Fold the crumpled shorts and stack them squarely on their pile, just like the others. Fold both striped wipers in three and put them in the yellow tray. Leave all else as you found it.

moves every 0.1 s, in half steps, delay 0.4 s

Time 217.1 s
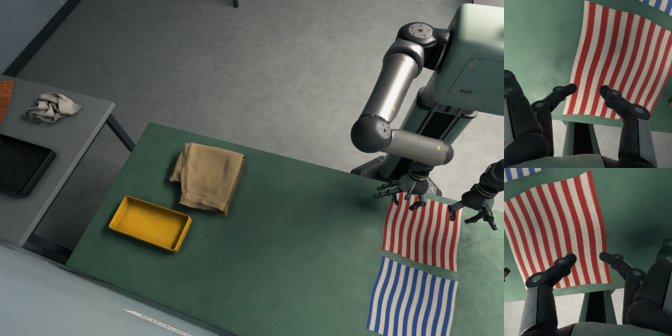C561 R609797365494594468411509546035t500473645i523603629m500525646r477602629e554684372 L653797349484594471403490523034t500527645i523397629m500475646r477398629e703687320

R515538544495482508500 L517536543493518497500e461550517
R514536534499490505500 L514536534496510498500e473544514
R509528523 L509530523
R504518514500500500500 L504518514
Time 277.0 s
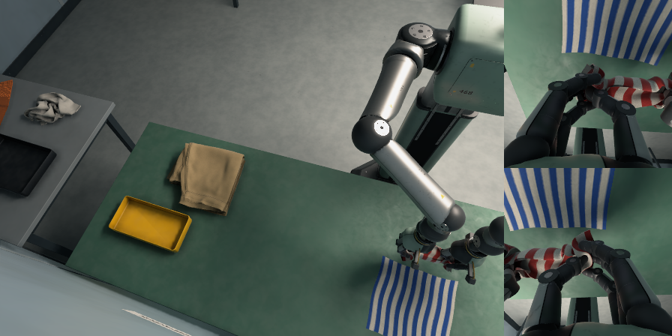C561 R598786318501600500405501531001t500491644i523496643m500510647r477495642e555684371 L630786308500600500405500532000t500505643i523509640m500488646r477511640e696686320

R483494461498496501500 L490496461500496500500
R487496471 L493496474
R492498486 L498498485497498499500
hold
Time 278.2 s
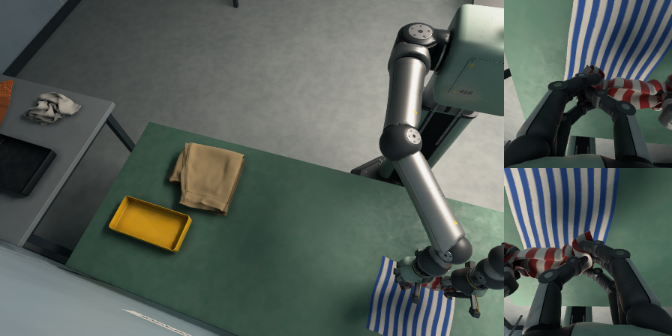C561 R591784297500600500403500525001t500491644i523496643m500510647r477495642e571684364 L623784288500600500403500525000t500505643i523509640m500488646r477511640e684686323

B502485499
B503479499
B504474498
B505470498
B505466498
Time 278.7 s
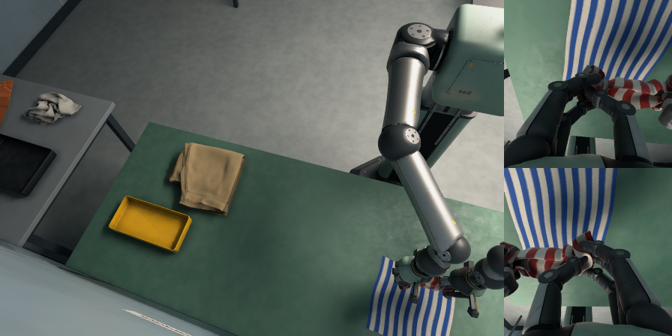C561 R589784297500600500403500525001t500491644i523496643m500510647r477495642e569684365 L621784289499600500403499525000t500505643i523509640m500488646r477511640e681686323

B506461497
B507458497
B507454497
R495498503 B508450496
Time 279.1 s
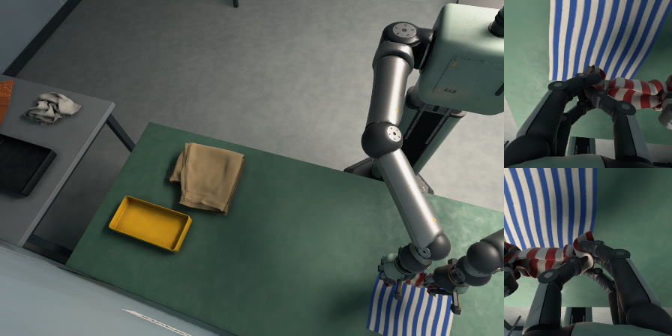C561 R578784300500600500403500525001t500491644i523496643m500510647r477495642e558684367 L610784291500600500403500526000t500505643i523509640m500488646r477511640e670686325

B508445496
B509442496
B509439496
B510437496
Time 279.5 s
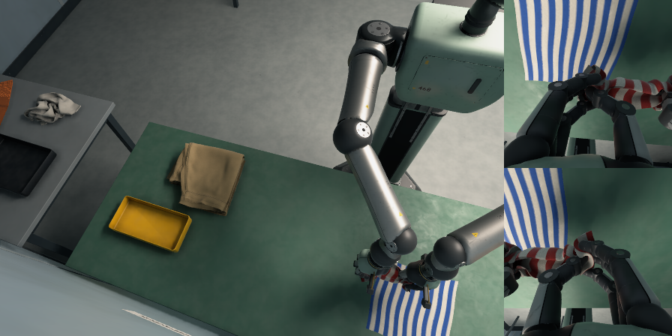C561 R558784304500600500403500526001t500491644i523496643m500510647r477495642e539684372 L591784295500600500404500527000t500505643i523509640m500488646r477511640e651686329

B510435495
B510432495
B511430495
B511429495
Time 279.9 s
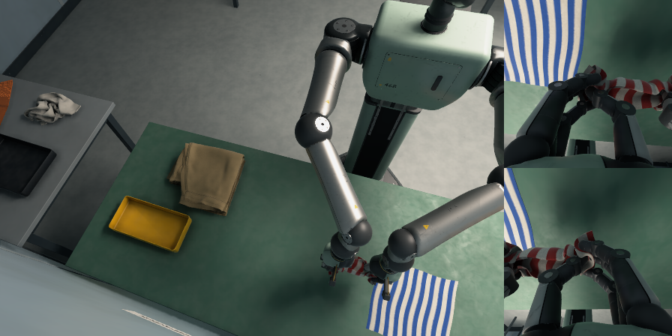C561 R532784310500600500404500527001t500491644i523496643m500510647r477495642e514684378 L564784301500600500404500528000t500505643i523509640m500488646r477511640e625686334

B511428495
B511427495
L505498501 B511425495
B511425495
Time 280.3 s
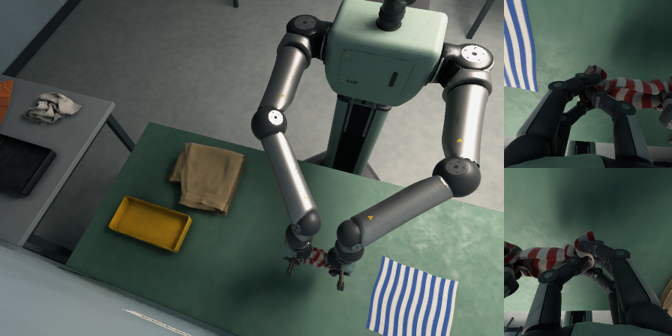C561 R501784318500600500404500529001t500491644i523496643m500510647r477495642e484684386 L533784308500600500404500529000t500505643i523509640m500488646r477511640e594686341

B512426495
B512427495
B511427495
B511428495
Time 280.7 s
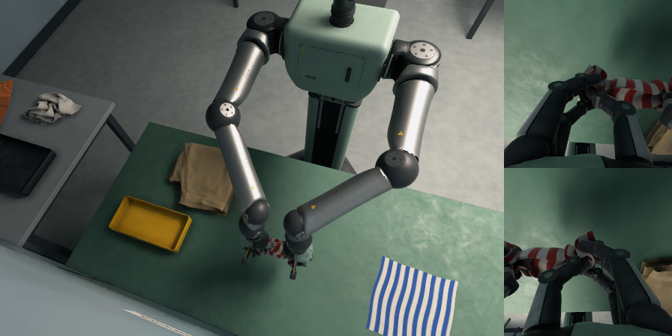C561 R468784327500600500405500530001t500491644i523496643m500510647r477495642e452684395 L499784317500600500405500531000t500505643i523509640m500488646r477511640e561686348

B511429495
B510432495
B510434495
B510436496
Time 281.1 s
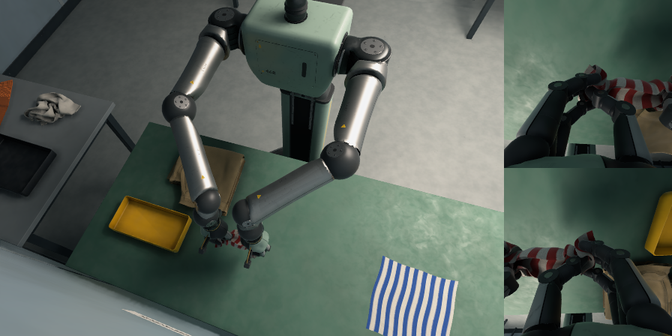C561 R434784336500600500405500532001t500491644i523496643m500510647r477495642e419684405 L466784326500600500405500532000t500505643i523509640m500488646r477511640e528686356

B509439496
B509441496
B508446496
B508449496
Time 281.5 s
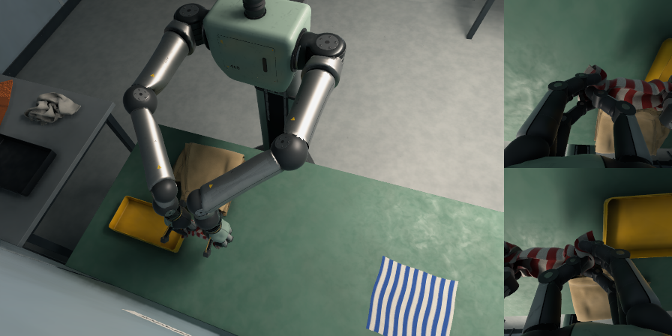C561 R402784346500600500406501533001t500491644i523496643m500510647r477495642e389684415 L434784335500600500406500533000t500505643i523509640m500488646r477511640e497686364

B507453497
B507456498
B506461497
B506465497
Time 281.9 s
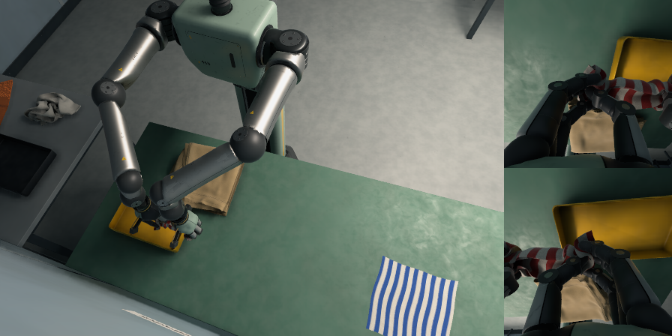C561 R376784354501600500406501534001t500491644i523496643m500510647r477495642e363684423 L407784343500600500406500535000t500505643i523509640m500488646r477511640e471686371

B505469498
B504474499
B503479499
B502484498
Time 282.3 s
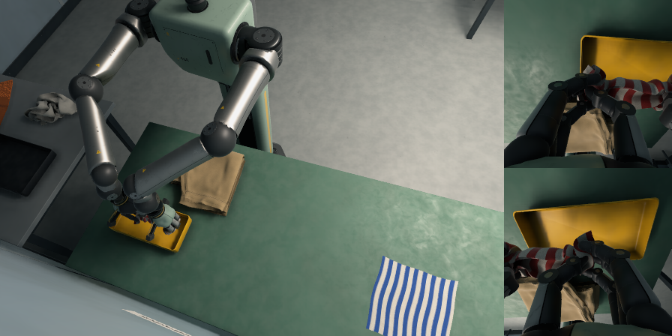C561 R356784361500600500406501535001t500491644i523496643m500510647r477495642e344684430 L387784349500600500406500535000t500505643i523509640m500488646r477511640e451686377

B502488499
B501493500
hold
hold
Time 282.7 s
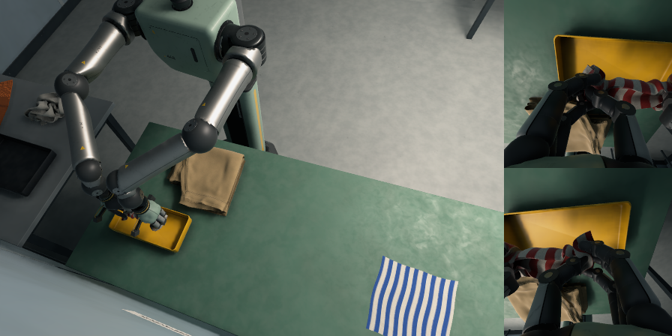C561 R344784365501600500406501535001t500491644i523496643m500510647r477495642e332684434 L375784353500600500407500536000t500505643i523509640m500488646r477511640e439686380

hold
hold
hold
hold
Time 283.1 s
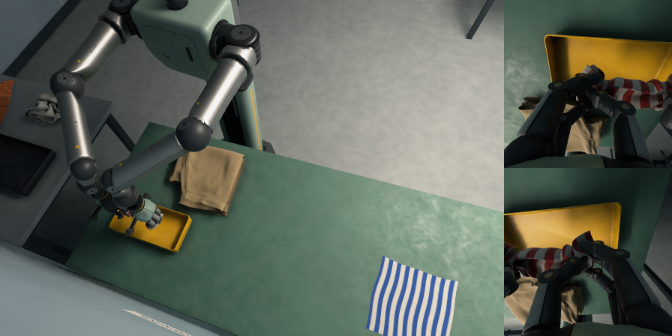C561 R340784366501600500407501536001t500491644i523496643m500510647r477495642e329684435 L371784354500600500407500536000t500505643i523509640m500488646r477511640e436686382

R502508503500500500500 L504508502
R505518501 L507518500
R506530499 L512528497
R506536499 L515536498500498500500
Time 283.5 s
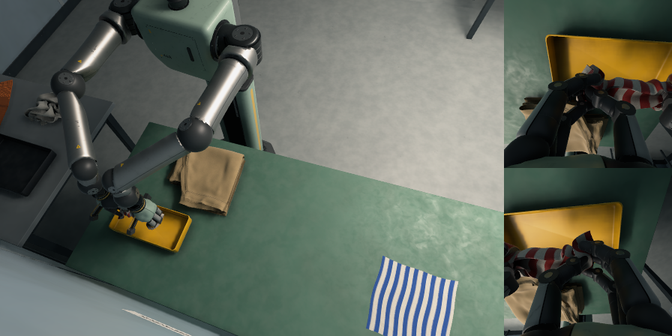C561 R341784366500600500407500536001t500491644i523496643m500510647r477495642e329684435 L372784354500600500407500536000t500505643i523509640m500488646r477511640e436686381

R504540500 L513542499
R501544502 L511546498
R499546503499498503500 L509546499
R498546504 L505546501
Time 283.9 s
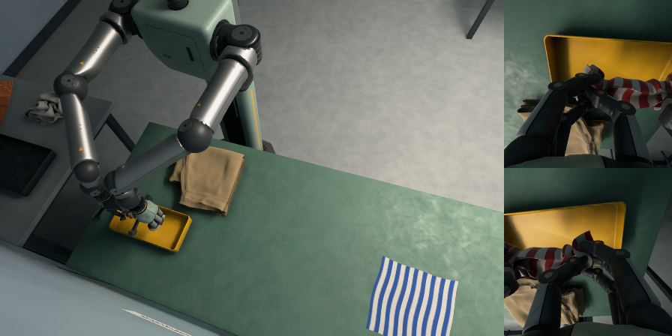C561 R342788365501600500407501536001t500491644i523496643m500510647r477495642e331687434 L373787354500600500407500536000t500505643i523509640m500488646r477511640e436688382

R498540504 L505542501
R496534505 L505536501
R499528505 L505528501497498499500
R496520505 L504520502
